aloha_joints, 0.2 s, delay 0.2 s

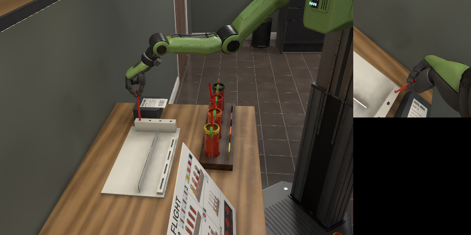R joints 38 16 63 -67 22, 673 -346 1028, 0 0 -100, 88 -47 0, 0, tips 15 40 125, 24 54 125, 6 56 125, -10 40 65. Torso joints 890. Base. Camera 1000 763 1644, -34 -77 -55, -90 44 -6
[0.664, 0.287, 1.093, -1.169, 0.378, 0.00, 0.015, 0.040, 0.125, 0.024, 0.054, 0.125, 0.006, 0.056, 0.125, -0.010, 0.040, 0.065, 0.890, 0.000, 0.000, 0.000]

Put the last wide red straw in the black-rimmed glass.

[0.665, 0.289, 1.105, -1.183, 0.377, 0.00, 0.015, 0.043, 0.124, 0.024, 0.053, 0.125, 0.006, 0.053, 0.125, -0.010, 0.040, 0.065, 0.890, 0.000, 0.000, 0.000]
